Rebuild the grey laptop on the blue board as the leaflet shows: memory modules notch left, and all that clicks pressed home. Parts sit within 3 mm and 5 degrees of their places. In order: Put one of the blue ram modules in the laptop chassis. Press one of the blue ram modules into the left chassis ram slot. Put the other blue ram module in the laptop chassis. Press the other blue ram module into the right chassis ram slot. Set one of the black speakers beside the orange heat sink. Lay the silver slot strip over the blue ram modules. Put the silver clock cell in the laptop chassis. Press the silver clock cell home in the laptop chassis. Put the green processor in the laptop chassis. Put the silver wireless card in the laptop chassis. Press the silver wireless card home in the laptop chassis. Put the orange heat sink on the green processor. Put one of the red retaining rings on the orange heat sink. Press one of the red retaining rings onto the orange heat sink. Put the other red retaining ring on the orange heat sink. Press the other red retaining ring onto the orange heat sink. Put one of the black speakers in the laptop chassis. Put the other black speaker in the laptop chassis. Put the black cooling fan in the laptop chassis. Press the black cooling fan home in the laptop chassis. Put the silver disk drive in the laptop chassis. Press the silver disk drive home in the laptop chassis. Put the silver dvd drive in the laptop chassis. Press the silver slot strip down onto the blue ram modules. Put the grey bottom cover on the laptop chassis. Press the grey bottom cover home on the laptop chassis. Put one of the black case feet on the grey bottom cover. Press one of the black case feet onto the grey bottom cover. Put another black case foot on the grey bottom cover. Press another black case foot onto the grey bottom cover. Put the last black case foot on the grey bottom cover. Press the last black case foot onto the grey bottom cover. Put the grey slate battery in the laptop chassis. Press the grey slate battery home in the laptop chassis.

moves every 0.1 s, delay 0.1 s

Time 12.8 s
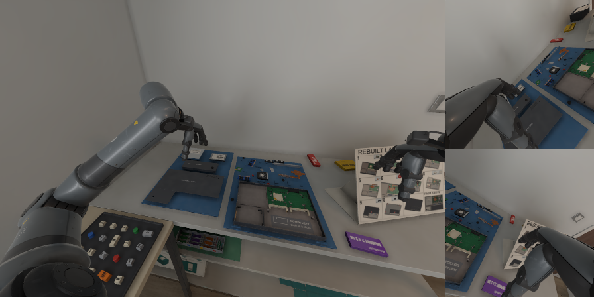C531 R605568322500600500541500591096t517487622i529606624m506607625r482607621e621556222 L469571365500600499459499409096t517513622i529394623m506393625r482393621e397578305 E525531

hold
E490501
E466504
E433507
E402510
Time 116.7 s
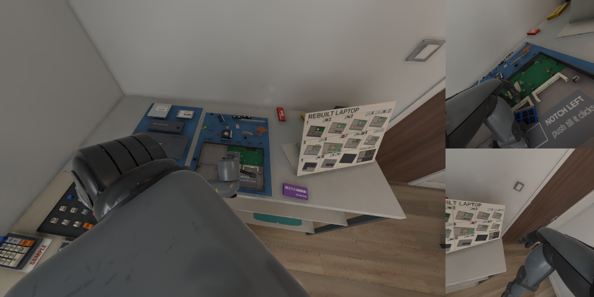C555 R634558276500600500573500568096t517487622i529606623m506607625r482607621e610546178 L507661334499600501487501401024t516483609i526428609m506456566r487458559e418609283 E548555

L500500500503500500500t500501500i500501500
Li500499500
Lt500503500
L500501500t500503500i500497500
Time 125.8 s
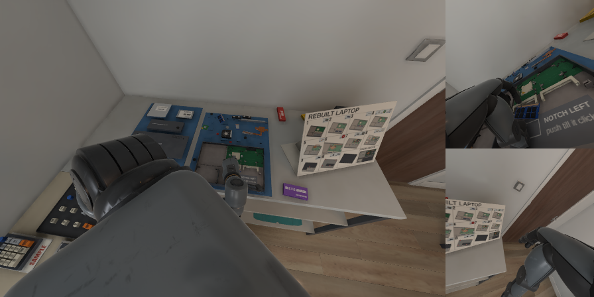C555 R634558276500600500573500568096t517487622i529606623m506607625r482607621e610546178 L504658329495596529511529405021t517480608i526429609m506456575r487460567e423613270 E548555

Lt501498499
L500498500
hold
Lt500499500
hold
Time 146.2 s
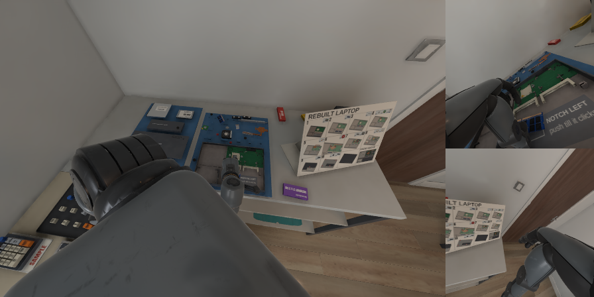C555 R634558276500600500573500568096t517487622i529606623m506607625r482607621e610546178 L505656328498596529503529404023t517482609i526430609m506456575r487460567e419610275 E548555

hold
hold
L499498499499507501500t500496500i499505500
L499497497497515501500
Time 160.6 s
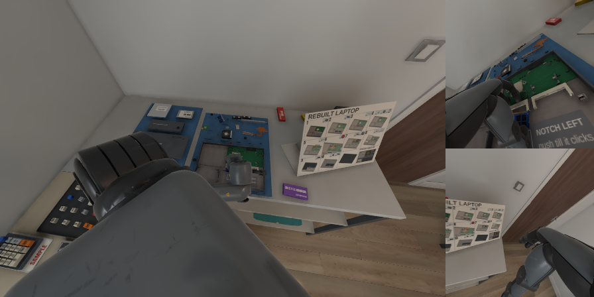C555 R634558276500600500573500568096t517487622i529606623m506607625r482607621e610546178 L510661332499600501514502401031t515487610i526426611m506455566r487459559e427614284 E548555

L500503503501500500500m500501502r500500502
hold
Lt502495500m500500502
L500503503501500501500r500500501
L500501501504500501500t502497500m500500502r500501502
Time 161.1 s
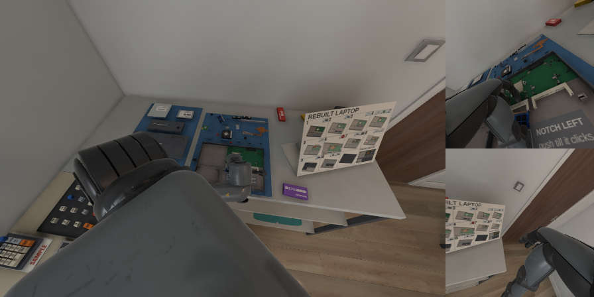C555 R634558276500600500573500568096t517487622i529606623m506607625r482607621e610546178 L510661332499600502514503401031t516488610i527425612m506456568r487459561e426614284 E548555

L500499498508500501500t501499500i500497500m500500504r500501504
L500498497511500501500t501500500i500496500m500500505r500501505
L500498498512500501500i500499497m500500505
L500500498509500501500t501497500i500501500m500500502
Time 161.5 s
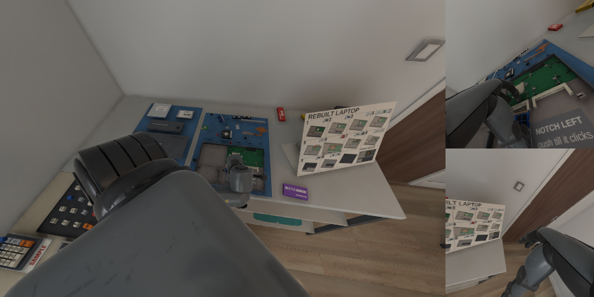C555 R634558276500600500573500568096t517487622i529606623m506607625r482607621e610546178 L509660331497599513514513402031t516487610i527422612m506456572r487460565e426614283 E548555

L500503498505500501500t501495499i500504499m500500499r500500499
L500504498503500501500t501494499i500504500m500500498r500500498
Li500504499m500500497r500500497
Lt501496499i500503498r500499498
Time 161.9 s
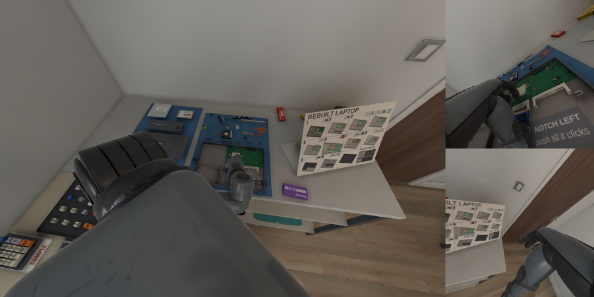C555 R634558276500600500573500568096t517487622i529606623m506607625r482607621e610546178 L510660330496597523513523404027t517484609i527424611m506456573r487460565e426614283 E548555

L500503502t500502499i500498498m500500502r500500502
L500503503499500500500i500497499
L499501503497500500500t500503500m500500503
L499501501497500500500t501502500
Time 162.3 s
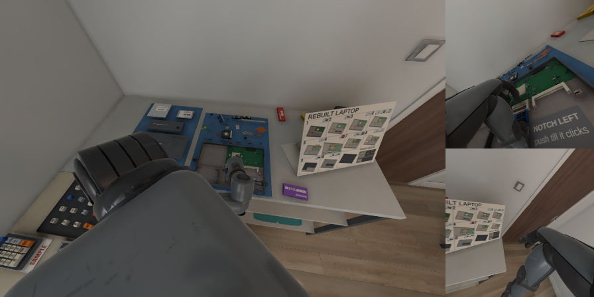C555 R634558276500600500573500568096t517487622i529606623m506607625r482607621e610546178 L510660330496597522513522403026t517483607i527425609m506456574r487460566e426614283 E548555

L500501501498500500500i500499500
L500500501
L501500502
hold
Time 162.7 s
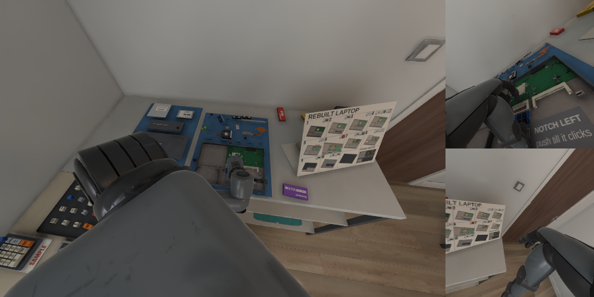C555 R634558276500600500573500568096t517487622i529606623m506607625r482607621e610546178 L509660331496598518513519403029t517485608i527423609m506456575r487460566e426614283 E548555

L500500502
Le499499504
hold
Lt499500500
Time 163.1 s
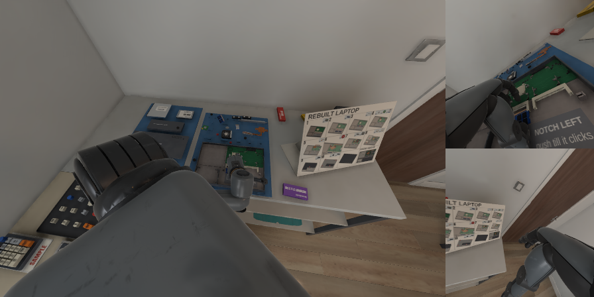C555 R634558276500600500573500568096t517487622i529606623m506607625r482607621e610546178 L510660331496598519513519403029t518485608i527423609m506456575r487460566e426614284 E548555

hold
hold
L497499501500507500500t499502502i500498502
L493497501500515500500t500503502
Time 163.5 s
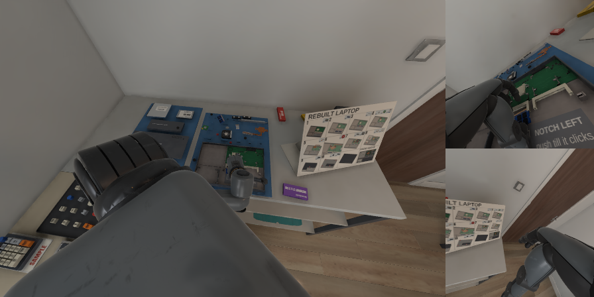C555 R634558276500600500573500568096t517487622i529606623m506607625r482607621e610546178 L510660331496598519513519403029t517485608i527423609m506456575r487460566e426614284 E548555

L491496501500518500500t500502502
L492498501500517500500
L496502501500510500500
L499506500
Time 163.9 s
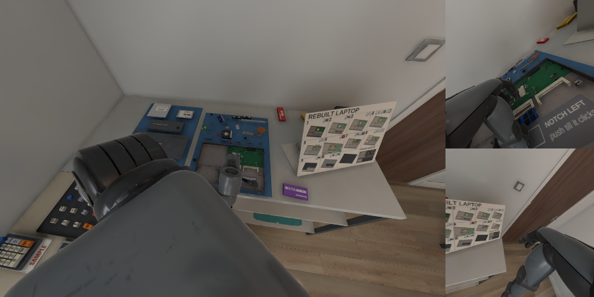C555 R634558276500600500573500568096t517487622i529606623m506607625r482607621e610546178 L507659332500598519489519402032t517487610i527421611m506456575r487460566e415605288 E548555

L500505500500501500500
L500504500t501500500
hold
hold
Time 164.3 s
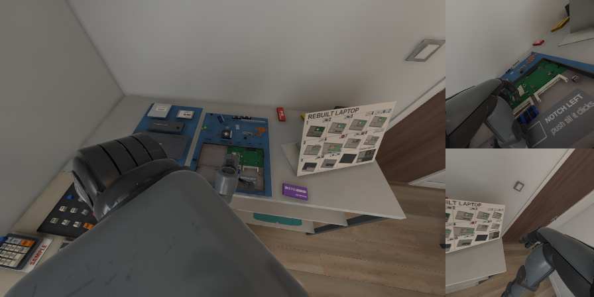C555 R634559276500600500573500568096t517487622i529606623m506607625r482607621e610546178 L506660332501598519486519403032t516486609i527421611m506456575r487460566e414604289 E547555

L500502502501499500500
hold
L501502503497500501500
L501503503493500501500t501500501e502500506
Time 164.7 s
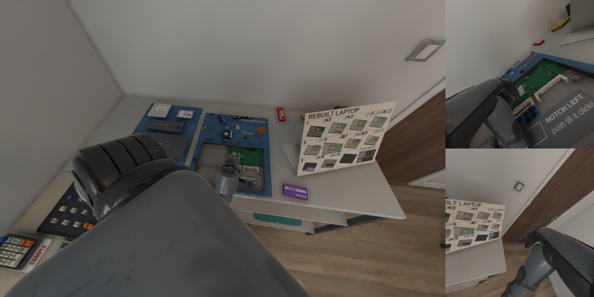C555 R634558276500600500573500568096t517487622i529606623m506607625r482607621e610546178 L507660332501598519486519403032t517487609i527421611m506456575r487460566e414604289 E548555

L500504503491499501500
L500504502491499501500t501499500
L500505501494500501500t501495499i500504499m500500499
L500505500t500490499i499509498m500500497r500500497
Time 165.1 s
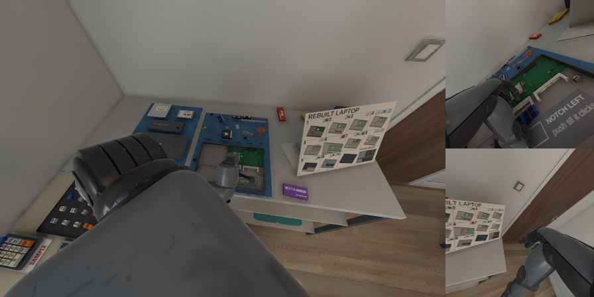C555 R634558276500600500573500568096t517487622i529606623m506607625r482607621e610546178 L507660332500600506486506401032t517487609i527421611m506456575r487460566e415604291 E548555

L500503501499499501500t502481496i499517494
L501502502497499501500t502472493i498523490m500500497r500500497
L501502503t502474493i498521491m500500497r500500497
L500502504499500500500t502472492i498521491m500500497r500500497
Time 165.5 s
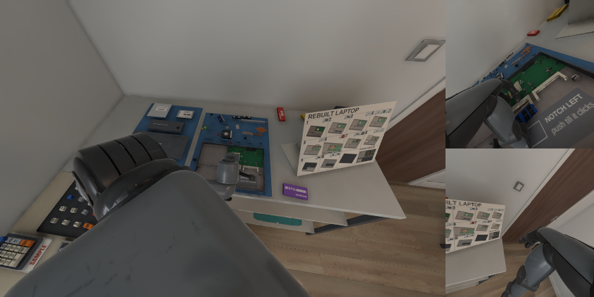C555 R634558276500600500573500568096t517487622i529606623m506607625r482607621e610546178 L507661332499600502486502401027t517484609i526426609m506456572r487460564e415604292 E548555

L500502504t503470490i498522490m500500497
L500502504t504468487i498524487m500500497r500500497
L500502505500501501500m500500497
L500502504t504473488i498522488m500500497r500499497
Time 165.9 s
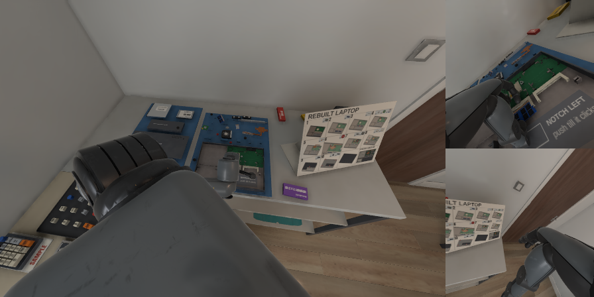C555 R634558276500600500573500568096t517487622i529606623m506607625r482607621e610546178 L507661333499600501487501401021t516480609i526429609m506456568r487460560e415605292 E548555

Lt504474489i498521489m500500497r500499497
Lt505473488i498522488m500500497r500499498
L500501502i498521488m500499498r500499499
Lr500498499
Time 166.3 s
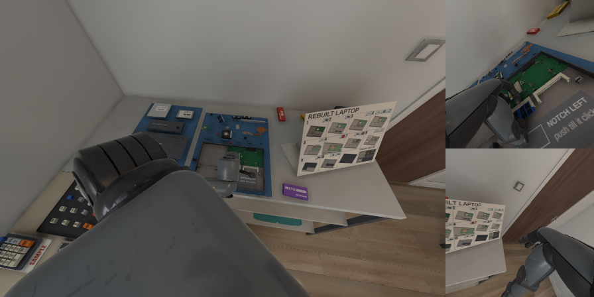C555 R634558276500600500573500568096t517487622i529606623m506607625r482607621e610546178 L507661333498600501487500401016t516476608i526432608m506456564r487459557e416605292 E548555

Lt505475488i498522488
hold
hold
hold
L500501502499501500500
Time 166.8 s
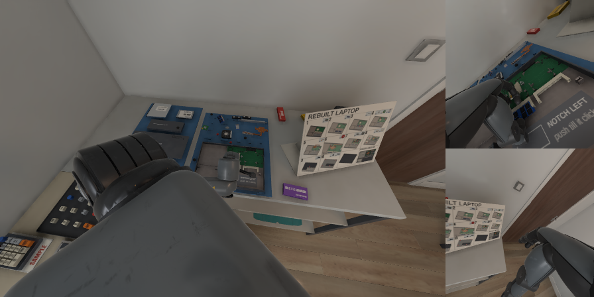C555 R634558276500600500573500568096t517487622i529606623m506607625r482607621e610546178 L507661334498600500487500401016t516476608i526432608m506455563r486457556e416605292 E548555

Lt505475487
hold
Li498521488
hold
Li498520489
Lt505476488
L500501502501501500500t504479492i499516492
L500501501503501500500t501492497i499507497
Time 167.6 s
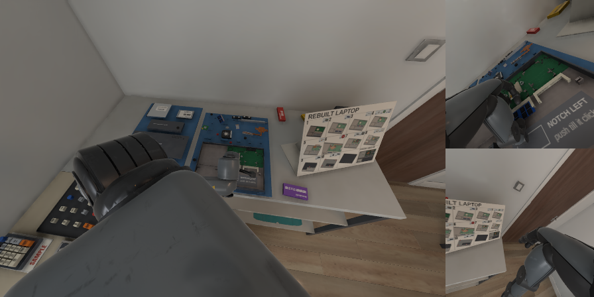C555 R634558276500600500573500568096t517487622i529606623m506607625r482607621e610546178 L507661334499600500487499401016t516476608i526432608m506455563r486457556e416605292 E548555

L500501500504501500500t500501500i500499500
L500500500503501499500t500502500
Lt500502500i500498500
Lt500503500i500497500
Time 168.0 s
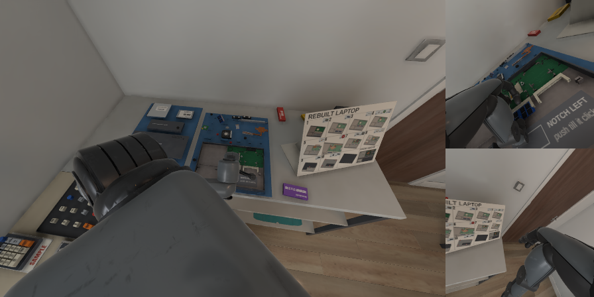C555 R634558276500600500573500568096t517487622i529606623m506607625r482607621e610546178 L507661334499600504486504401017t516477608i526432608m506455563r486457556e415604291 E548555

Lt500504500i500497500m500500501r500501501
Lt501503500i500497500m500501505r500501505
L500496500m500500506r500503506
L500487500m500500506r500502507
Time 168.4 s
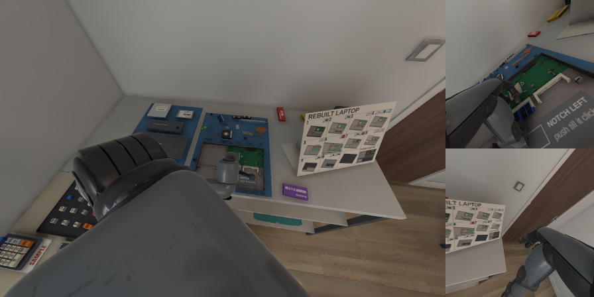C555 R634558276500600500573500568096t517487622i529606623m506607625r482607621e610546178 L507661334499600504486504401022t516480608i526428608m506455565r487458557e415604291 E548555

L498481508501499501500t501498499i500501500m500500508r500501507
L495479523502497501500t501491498i499507498m500501504r500500503e500496510
L492484537503494500500t501498499i500501500m500501504r500500503e501495514
L489492547504492500500t501491498i499507498m500500499r500500499e503497514
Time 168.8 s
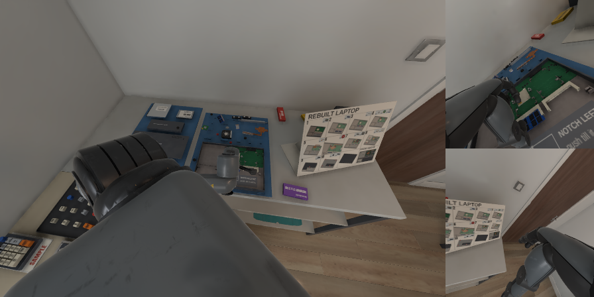C555 R634558276500600500573500568096t517487622i529606623m506607625r482607621e610546178 L506654338499600506488505401020t517479607i526429608m506456573r487460566e415603294 E548555

L488498553504492501500t500502501i500498502m500500501r500500501e506499514
L488500554505492501500e508500514
L489500554505492500500e509500515
L489500554505492500500m500500501e511500516
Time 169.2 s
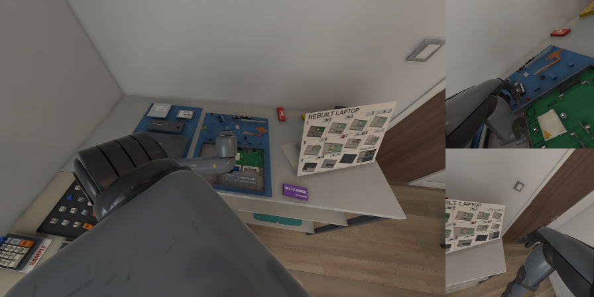C555 R634558276500600500573500568096t517487622i529606623m506607625r482607621e610546178 L501652361497599511500511401016t517476607i526431609m506456574r487460566e417602299 E548555

L488500554505492501500e513500517
L488500553505491501500e514500518
L489500553505491500500
L489500554505492500500
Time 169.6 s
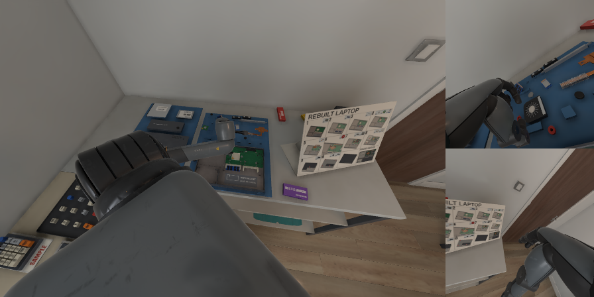C555 R634559276500600500573500568096t517487622i529606623m506607625r482607621e610546178 L495652385494598517513518402018t517477608i526430609m506456575r487460566e423603307 E548555

L488500554505492501500
L488499554505492501500e521497521
L489501551505492500500e522496521
L490506546505493500500e524497518
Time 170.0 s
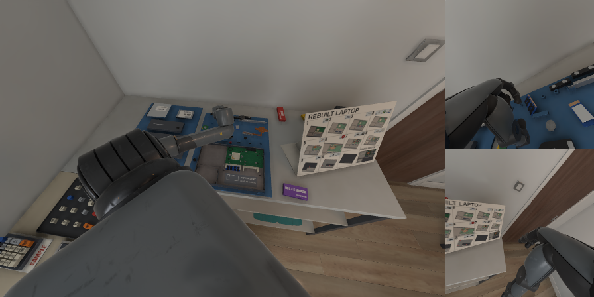C555 R634558276500600500573500568096t517487622i529606623m506607625r482607621e610546178 L490652409491597523525524406018t517477608i526430609m506456575r487460566e432602316 E548555

L493511534504495501500
L497515517
L500514505
L500507500501500500500
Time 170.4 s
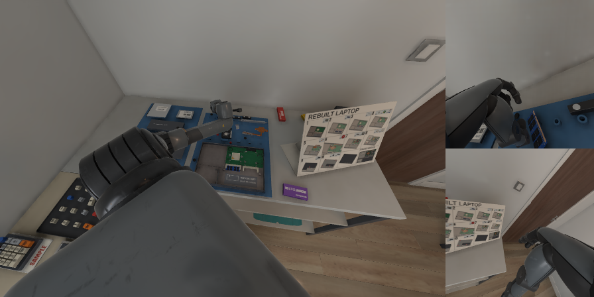C555 R634559276500600500573500568096t517487622i529606623m506607625r482607621e610546177 L486656424488596527532529410018t517477608i526430609m506456575r487460566e441602322 E548555

hold
hold
hold
hold
L500505499
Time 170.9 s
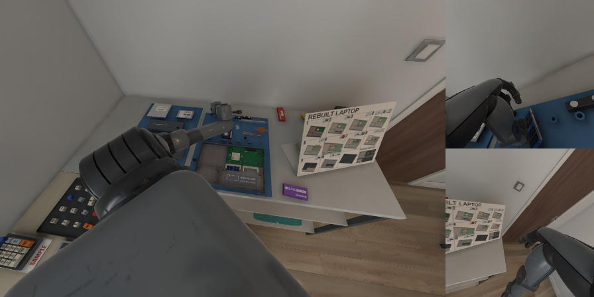C555 R634559276500600500573500568096t517487622i529606623m506607625r482607621e610546178 L486658424488595527532530410018t517477608i526430609m506456575r487460566e441602322 E548555

L499510497500499499500
L499510498
L499508499
L500505500
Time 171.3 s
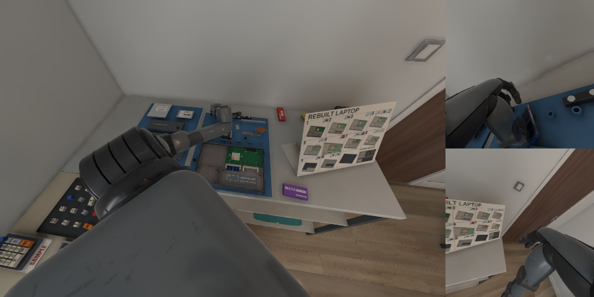C555 R634559276500600500573500568096t517487622i529606623m506607625r482607621e610546178 L486661424489596527533529410018t517477608i526430609m506456575r487460566e442603321 E548555

L500505500500501500500
L500505500500504500500
L499505501499507500500t500502501
L498505501499510500500
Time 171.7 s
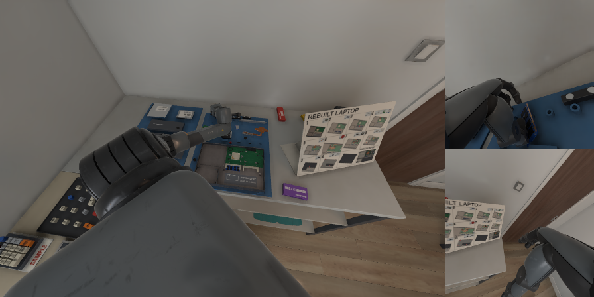C555 R634559276500600500573500568096t517487622i529606623m506607625r482607621e610546178 L486662424490596528531530410017t517476607i526430609m506456575r487460566e441603321 E548555

L497505500500512501500t500503502
L496505500500513501500
L497504499500513500500t501503502
L497504498500513500500t501503502e482491499
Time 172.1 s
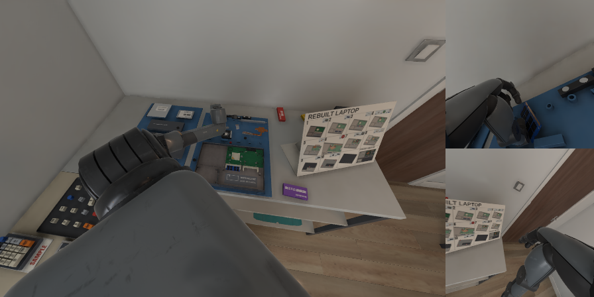C555 R634559276500600500573500568096t517487622i529606623m506607625r482607621e610546178 L485662424494596528515529405017t517477607i526430609m506456575r487460566e436601320 E548555

L497503497500513500500t501503502
L497503495500512500500t500503501
L498503493500510500500
L497503490500506500500t498503500
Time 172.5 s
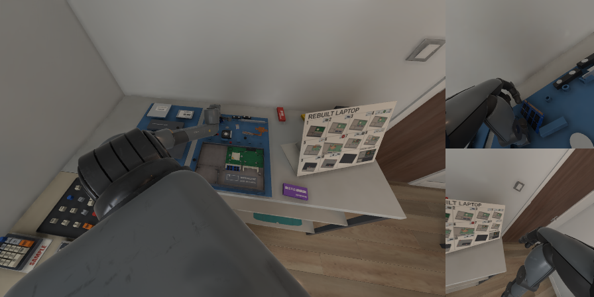C555 R634558276500600500573500568096t517487622i529606623m506607625r482607621e610546178 L485662423500596529497529404018t519477608i526430609m506456575r487460566e429597320 E548555

L497503488500503500500
L498503488t498504500
L499503488
L499503488
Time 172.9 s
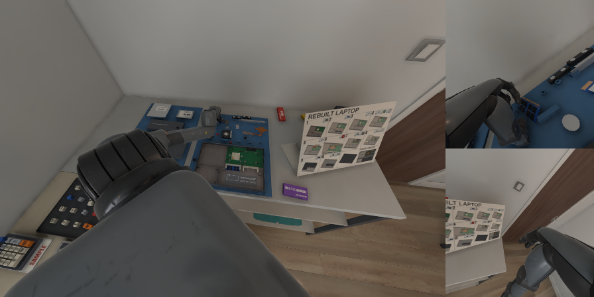C555 R634558276500600500573500568096t517487622i529606623m506607625r482607621e610546178 L484662419502596528491528405018t517477608i526430609m506456575r487460566e425596318 E548555

L499503488
L499502488501498500500
L499502488
L499503490500499500500
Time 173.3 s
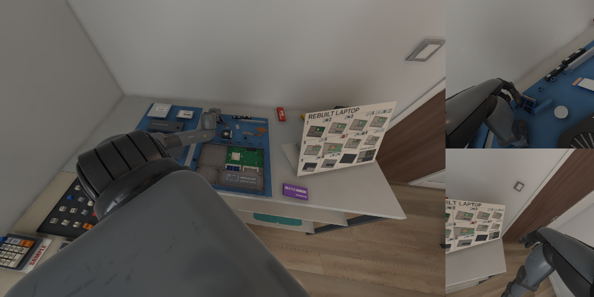C555 R634558276500600500573500568096t517487622i529606623m506607625r482607621e610546178 L484662414501596529492529405019t517478608i526430609m506456575r487460566e422597315 E548555

L499502493500499500500
L499500496
L500496497t501503500
L500491499
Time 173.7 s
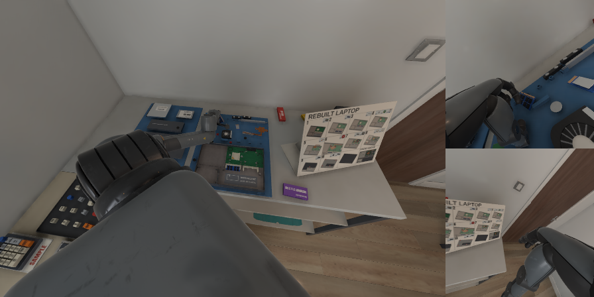C555 R634558276500600500573500568096t517487622i529606623m506607625r482607621e610546178 L484662411501596529494529404019t516479608i526430609m506456575r487460566e421597314 E548555

L500489500t501500500
L500493500t500498500
L500497500t500497500
hold
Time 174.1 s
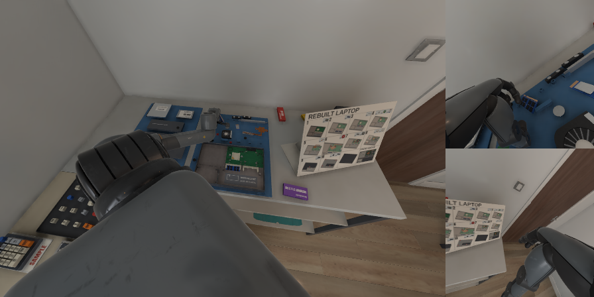C555 R634558276500600500573500568096t517487622i529606623m506607625r482607621e610546178 L484659411501596529494529405021t517480608i526430609m506456575r487460566e420596314 E548555

hold
hold
L500495500498504501500t500506500i501494500e495490506
L501491501497508502500t500507500i501493499e492481511
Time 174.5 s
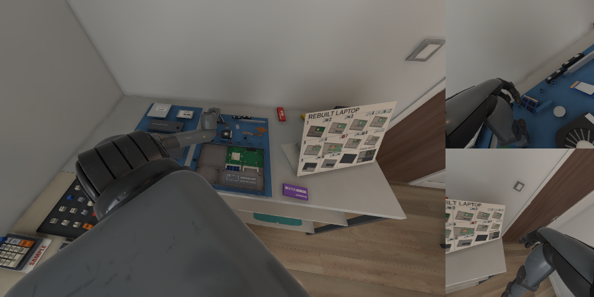C555 R634558276500600500573500568096t517487622i529606623m506607625r482607621e610546178 L484658411501596529493529404019t517478608i526430609m506456575r487460566e420595314 E548555

L503493502494515504500
L504498503492521505500
L505500504491524506500i500499500
L506500503491524506500
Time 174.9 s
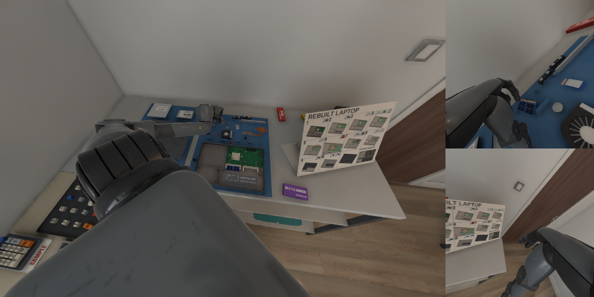C555 R634559276500600500573500568096t517487622i529606623m506607625r482607621e610546178 L486657412501598519467518407029t517485608i527423609m506456575r487460566e416585320 E548555

L505499503491524506500
L505499503491523506500
L503499504492521505500
L502499504493518505500
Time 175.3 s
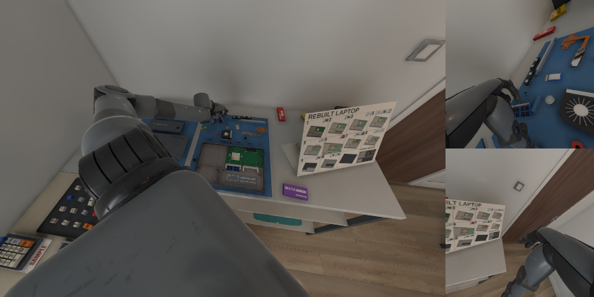C555 R634559276500600500573500568096t517487622i529606623m506607625r482607621e610546178 L488657413496600506435502424029t517485608i527423609m506456575r487460566e421567332 E548555

L502499504493518506500
L503500503492519506500
L506501501492520505500
L506504500493517504500
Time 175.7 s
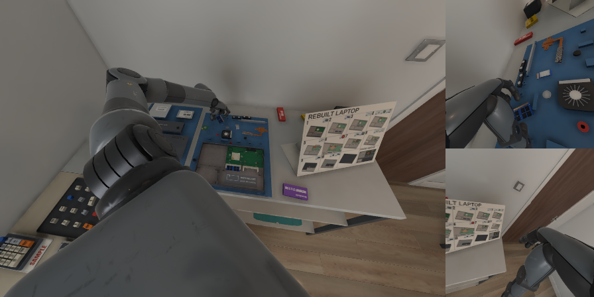C555 R634559276500600500573500568096t517487622i529606623m506607625r482607621e610546178 L489656415489599498417489446029t517485608i527423609m506456575r487460566e430560340 E548555

L504506500495512503500
L502504500
L500501499499502500500
L499500499
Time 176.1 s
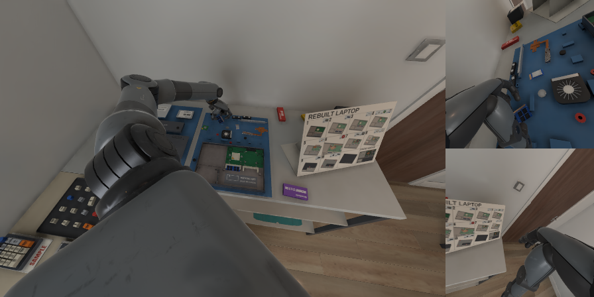C555 R634559276500600500573500568096t517487622i529606623m506607625r482607621e610546177 L491658414485599494410484459029t517485608i527423609m506456575r487460566e436565342 E548555

hold
hold
L500501500
L500506500
L500511499
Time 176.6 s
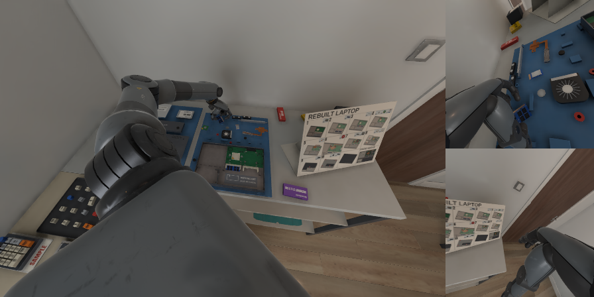C555 R634559276500600500573500568096t517487622i529606623m506607625r482607621e610546178 L491658414485599493410484460029t517485608i527423609m506456575r487460566e436565342 E548555

L500511499500500499500
L497508500500501499500
L494504501
L493501501500502500500
